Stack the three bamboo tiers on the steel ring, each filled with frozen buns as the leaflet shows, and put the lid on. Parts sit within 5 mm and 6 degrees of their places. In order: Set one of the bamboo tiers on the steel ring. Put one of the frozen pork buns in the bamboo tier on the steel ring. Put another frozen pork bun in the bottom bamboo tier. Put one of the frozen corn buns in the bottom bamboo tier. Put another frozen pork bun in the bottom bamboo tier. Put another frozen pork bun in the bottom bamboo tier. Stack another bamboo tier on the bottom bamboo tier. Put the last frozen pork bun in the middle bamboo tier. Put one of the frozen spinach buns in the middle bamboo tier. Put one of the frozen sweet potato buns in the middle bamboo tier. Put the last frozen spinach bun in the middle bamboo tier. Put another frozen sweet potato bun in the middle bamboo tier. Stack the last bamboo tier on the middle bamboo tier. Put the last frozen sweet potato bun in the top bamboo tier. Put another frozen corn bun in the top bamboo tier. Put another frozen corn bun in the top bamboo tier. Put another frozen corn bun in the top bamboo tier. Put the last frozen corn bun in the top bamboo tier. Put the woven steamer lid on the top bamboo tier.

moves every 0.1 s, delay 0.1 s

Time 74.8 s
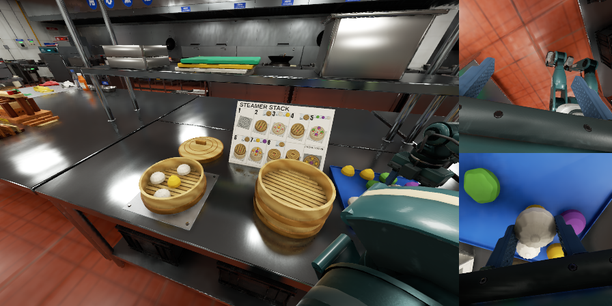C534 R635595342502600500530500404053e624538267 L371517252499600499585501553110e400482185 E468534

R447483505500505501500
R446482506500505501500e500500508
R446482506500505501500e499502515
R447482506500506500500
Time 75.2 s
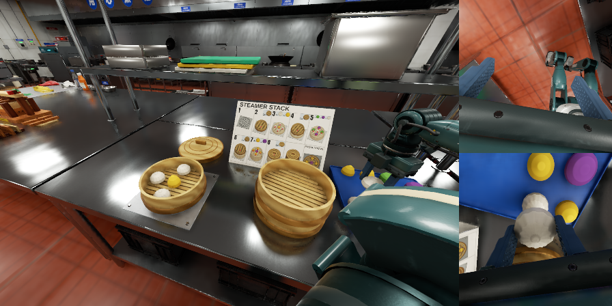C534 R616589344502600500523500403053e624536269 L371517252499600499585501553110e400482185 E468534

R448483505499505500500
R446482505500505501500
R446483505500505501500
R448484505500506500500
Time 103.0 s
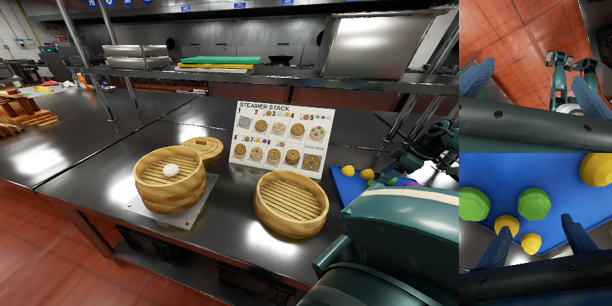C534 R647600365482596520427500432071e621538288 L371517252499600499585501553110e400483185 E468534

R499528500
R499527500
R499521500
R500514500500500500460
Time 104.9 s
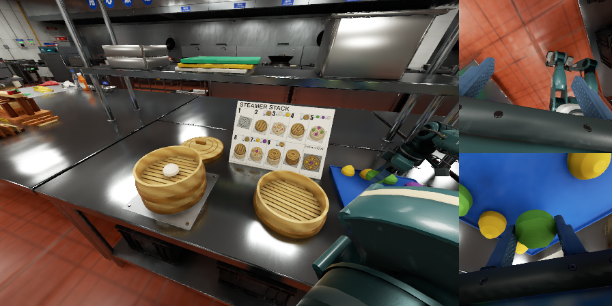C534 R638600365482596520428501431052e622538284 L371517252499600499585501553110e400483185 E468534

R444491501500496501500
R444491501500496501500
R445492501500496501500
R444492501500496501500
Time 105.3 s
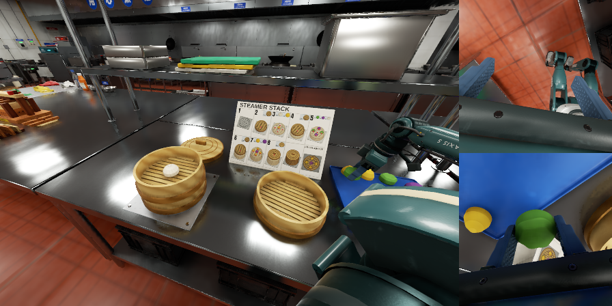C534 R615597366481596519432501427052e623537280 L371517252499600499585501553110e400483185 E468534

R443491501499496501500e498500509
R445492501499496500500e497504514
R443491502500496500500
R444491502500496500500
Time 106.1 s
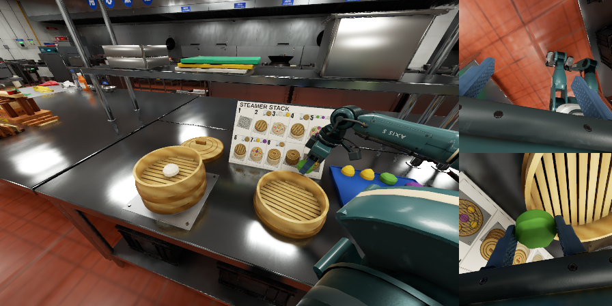C534 R568589367479596517440501420052e619537294 L371517252499600499585501553110e400483185 E468534

R444491501500496500500
R444491502500496500500
R444491502500496500500
R444491501500496501500
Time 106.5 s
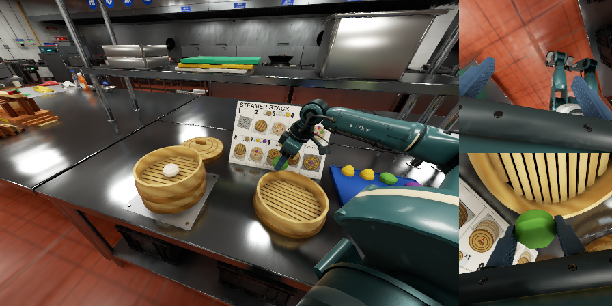C534 R545586367478596515445501416052e612538308 L371517252499600499585501553110e400483185 E468534

R444491501500496501500
R445491501500496500500e465499535 Le500500500
R444491502500496500500e461497534
R444491502501496500500e458496530
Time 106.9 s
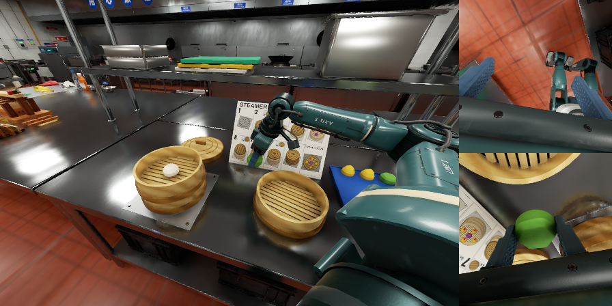C534 R524583368477596514449500414052e599539324 L371517252499600499585501553110e400483185 E468534

R444492501500496500500
R445491501500496500500
R445491501500496501500
R444492501501495501500
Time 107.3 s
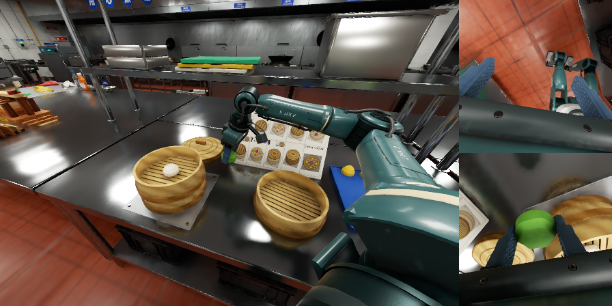C534 R498579369476596512455500411052e580538336 L371517252499600499585501553110e400483185 E468534

R444493501501494501500
R444495501501495500500
R444496501500496500500
R444498501500497501500
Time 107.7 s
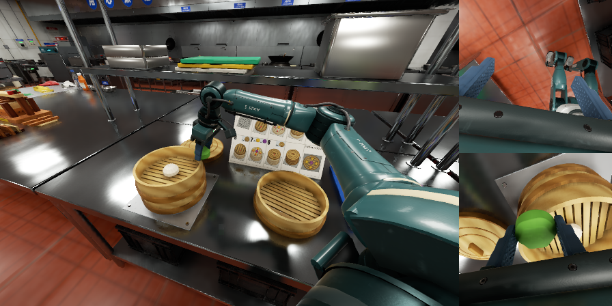C534 R474576369475596511462500408052e559536342 L371517252499600499585501553110e400483185 E468534

R444500501501497501500
R443502502501497501500
R445503502501497500500
R450505502501497500500
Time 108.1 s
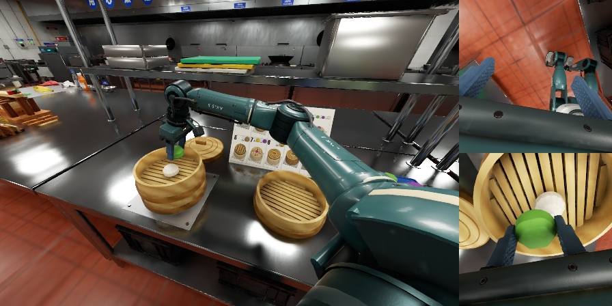C534 R454576370475596509465500406052e535535343 L371517252499600499585501553110e400483185 E468534

R457505501501497500500
R468505501500498501500
R479503502500499501500
R490502502
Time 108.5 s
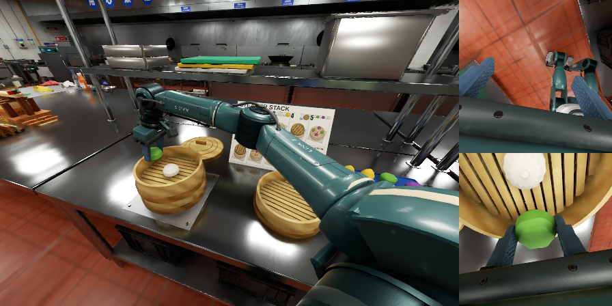C534 R432578370475596508470500405052e515535337 L371517252499600499585501553110e400483185 E468534

hold
hold
hold
hold
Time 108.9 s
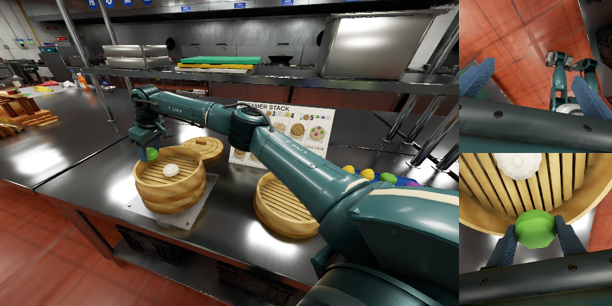C534 R430578370474596508470500405052e512535335 L371517252499600499585501553110e400483185 E468534

R500509500500499500500
R499518500
R499525501
R499525500
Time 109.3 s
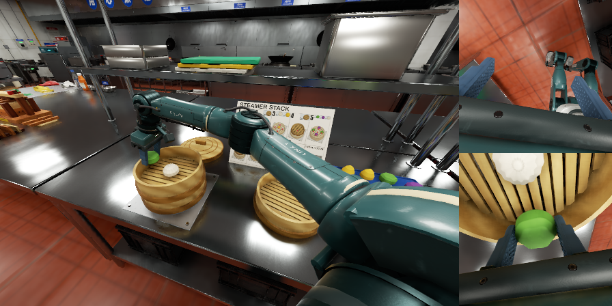C534 R430583370474596508471500404052e512537335 L371517252499600499585501553110e400483185 E468534

R500522500
R500515500
R500510500
R500508500500500500514
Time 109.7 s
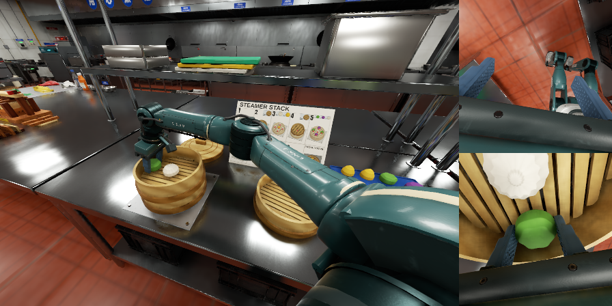C534 R430591371474596508471500404052e512541335 L371517252499600499585501553110e400483185 E468534

hold
hold
hold
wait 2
R500489500
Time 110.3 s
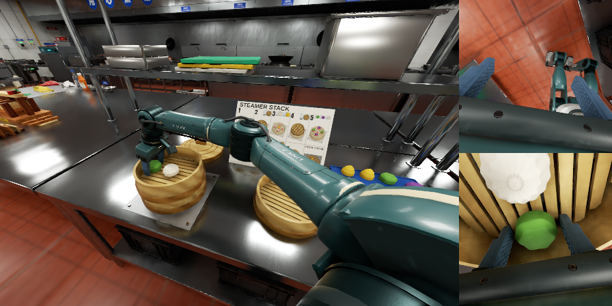C534 R430593371474596508471500404066e512542335 L371517252499600499585501553110e400483185 E468534

R502476500
R509464499
R519462498500499499500
R536473497500498498500
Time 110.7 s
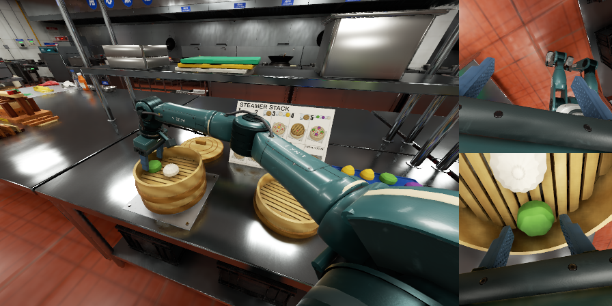C534 R431585370474596508471500404066e514538336 L371517252499600499585501553110e400483185 E468534

R551488495499496496500
R559499494498496495500
R560501493498496495500
R560502493498496496500
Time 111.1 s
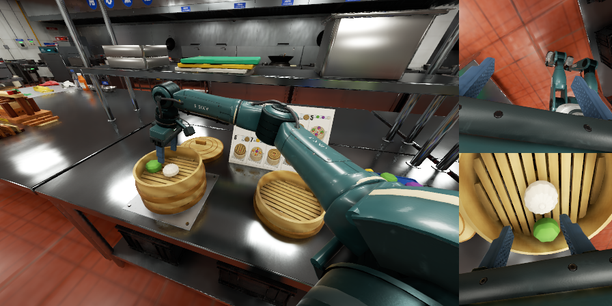C534 R449577368478597507475501403066e532535342 L371517252499600499585501553110e400483185 E468534

R559501493499496496500e553500502
R559501494499497496500e551499498
R559502494498497496500e551498494
R560503494498497496500e550502491
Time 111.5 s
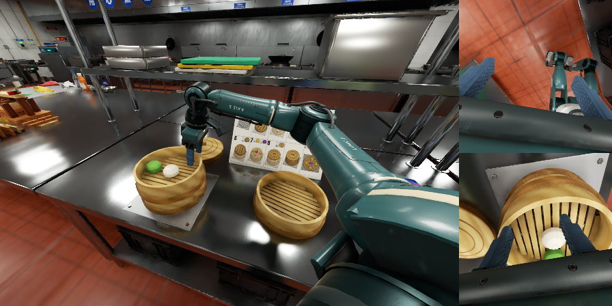C534 R474578366482598505480502402066e555536343 L371517252499600499585501553110e399483185 E468534

R559502494499496496500e547502488
R559503493499497496500
R559505493498497496500
R559505494499497496500
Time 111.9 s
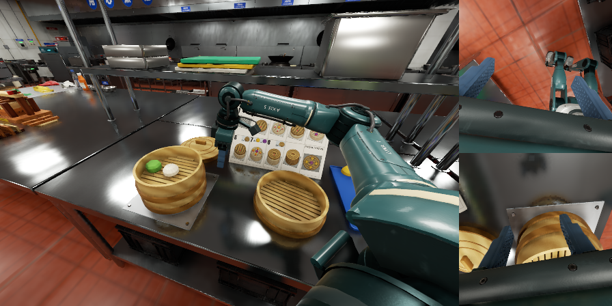C534 R495578363487599503484501401066e576536338 L371517252499600499585501553110e400483185 E468534

R559505494499496496500
R559506494499496495500
R559506494500496495500
R558507494500496495500
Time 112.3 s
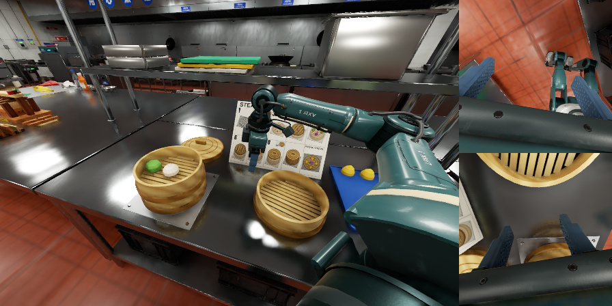C534 R523580360493600502490501401066e594537327 L371517252499600499585501553110e400483185 E468534

R558507494500496496500
R558508494500496496500
R558508495500497496500
R558508494500497496500
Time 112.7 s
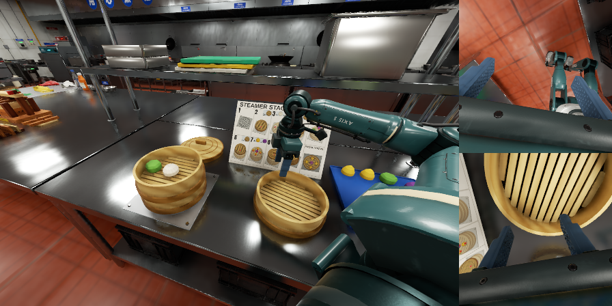C534 R548583358499600502496502400066e609538313 L371517252499600499585501553110e400483185 E468534

R559507494500497496500
R559507494500496496500e519501464
R558507495500496496500e515502466
R557507495500497496500e513502467
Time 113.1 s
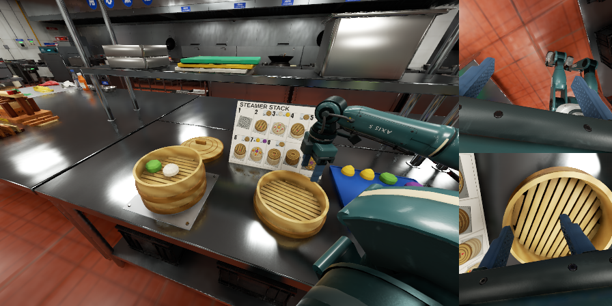C534 R572586355504600502501502400066e618537297 L371517252499600499585501553110e400483185 E468534

R558508494500497496500
R558508494500497496500
R558507494500497495500
R559507495500496495500
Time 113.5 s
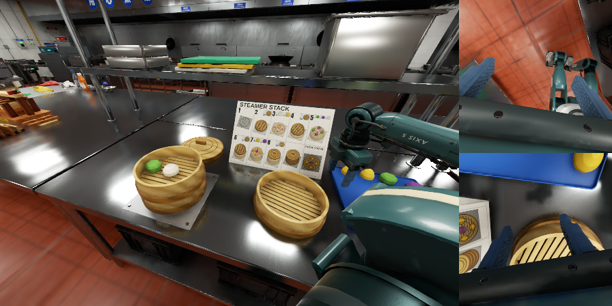C534 R596589353509600502506502400066e623537283 L371517252499600499585501553110e400483185 E468534

R558507495500496496500e504500478
R558507494500497496500e502500483
R558508494501497496500e502501485
R559507494501497496500e501499489
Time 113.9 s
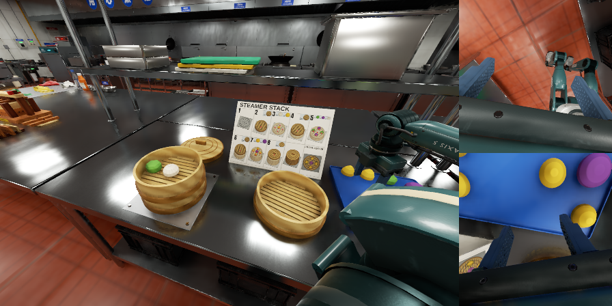C534 R621592350515599503511501401066e624537274 L371517252499600499585501553110e400483185 E468534

R558507495501496496500e501500494
R559508495500496495500e500500496
R558507495500497496500e500502501
R558507494500497496500
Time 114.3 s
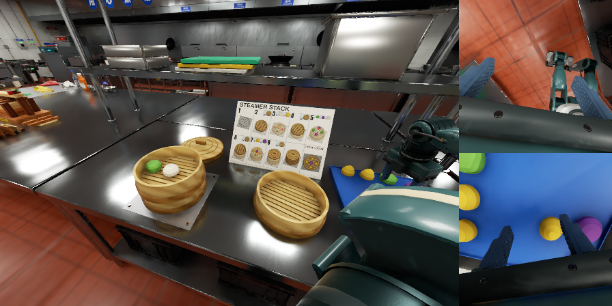C534 R642595348519598504516501401066e624537271 L371517252499600499585501553110e400483185 E468534

R557507495501496496500
R552506496501497496500
R545505497501497496500
R533504498
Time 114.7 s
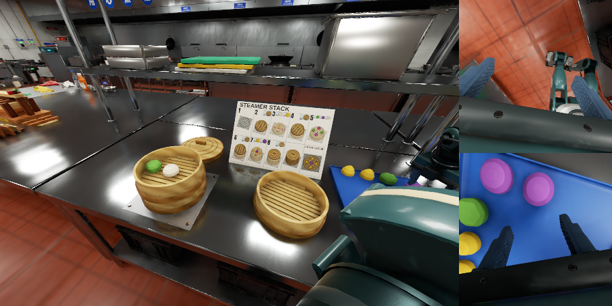C534 R669598345525597505521500402066e624538274 L371517252499600499585501553110e400483185 E468534

R523503499500499498500
R511501501
R503500501e500503501
Re500503498
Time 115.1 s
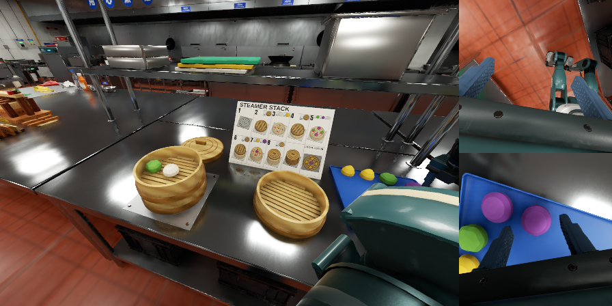C534 R680599344527596506523499403066e623538279 L371517252499600499585501553110e400483185 E468534

hold
R500502500500500500503
R499511501
R499521501
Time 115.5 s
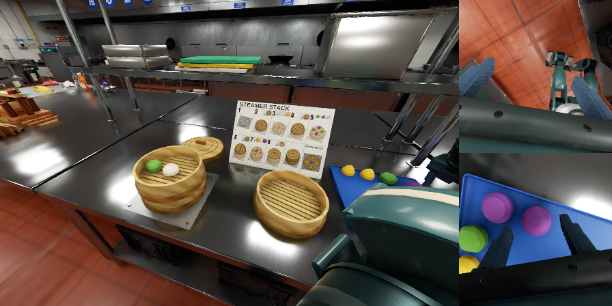C534 R680599344527596506523499403067e623539278 L371516252499600499585501553110e400482185 E468534

R499528502
R500528501
R499522501
R500514499500500499460
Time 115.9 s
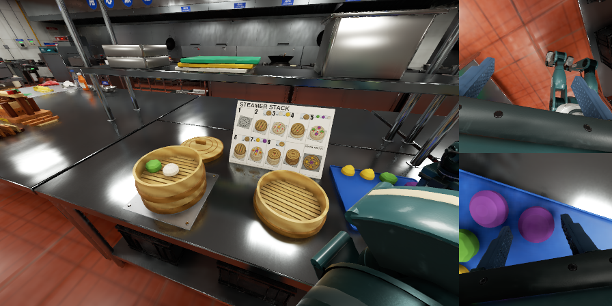C534 R679609345527596506523499403069e623541281 L371516252499600499585501553110e400482185 E468534

R500508500500500499460
R500504500500500500460
R500501500501500501460
R500500500500500500490
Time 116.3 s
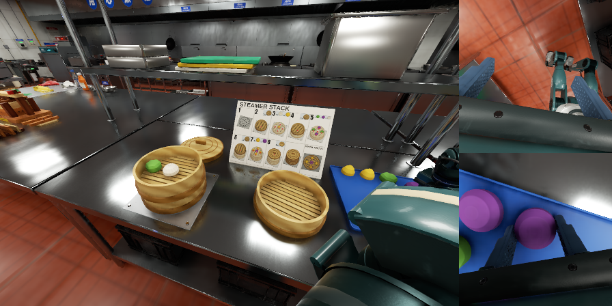C534 R679613344528596506523499403054e623542281 L371516252499600499585501553110e400482185 E468534

R500501500500500500490
R500501500500499500490e500505498
Re500504498
R500501500500500500500
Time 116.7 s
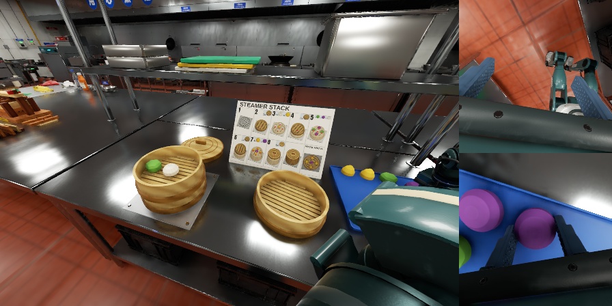C534 R680613344528596506523499403053e623543281 L371517252499600499585501553110e400482185 E468534

hold
hold
hold
R500489500
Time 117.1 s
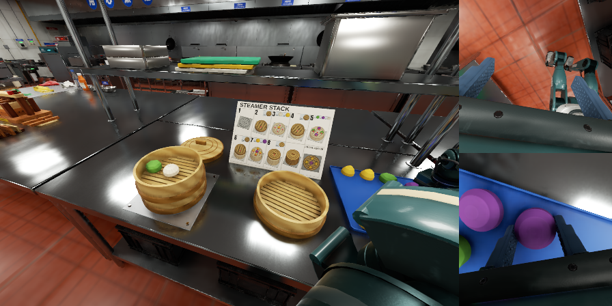C534 R679614344528596506523499403053e623543281 L371517252499600499585501553110e400483185 E468534

R498476500
R488467502500499500500
R475466504500497500500e504489483
R460475507500495500500e502492481
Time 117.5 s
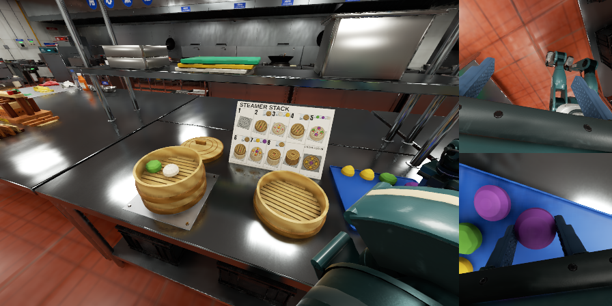C534 R676604345528596507524499403053e623540278 L371517252499600499585501553110e400483185 E468534

R449485509500493500500e502495484
R443491510500492501500
R442492509500492501500
R442492509499493501500
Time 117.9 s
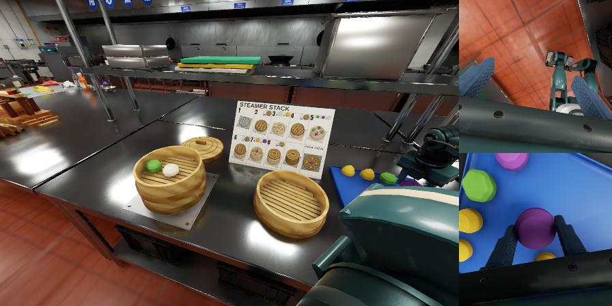C534 R655597349527596510534500406053e624537271 L371517252499600499585501553110e400483185 E468534

R441492510499492501500e500500502
R441492510500492501500
R442492510500492500500
R441492510499492500500
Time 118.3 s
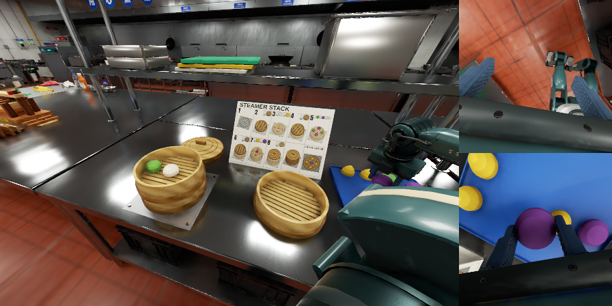C534 R631594353526596512544500410053e624536271 L371517252499600499585501553110e400483185 E468534

R442492510500493501500e498503519
R442492510500493501500
R443492510500492501500
R441492510500492500500
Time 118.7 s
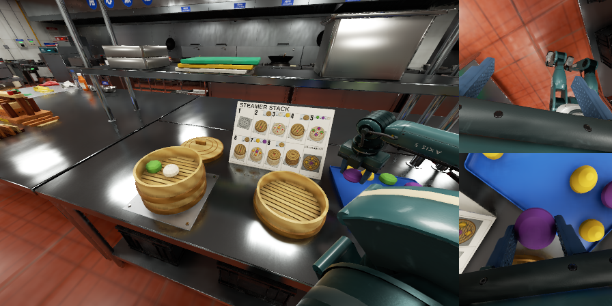C534 R606590357524596515554500416053e623536278 L371517252499600499585501553110e399483185 E468534

R441491510500492500500
R442491510500492500500
R443492509499493501500
R442492509499492500500
